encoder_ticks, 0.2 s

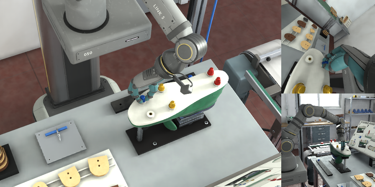R joints -10 31 4 84 -31 90 134, 477 -2 192, 0 0 -100, -40 -92 0, 7, tips 12 29 104, 20 45 105, 5 50 106. Torso joints 570. Base. Camera 1105 -370 1223, -51 29 -81, 44 90 5
1936,2395,2091,3007,1698,3072,3568,7,12,29,104,20,45,105,5,50,106,570,0,0,2048

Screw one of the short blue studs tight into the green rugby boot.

1936,2400,2089,3000,1702,3078,3574,0,13,41,100,19,40,104,4,40,101,570,0,0,2048
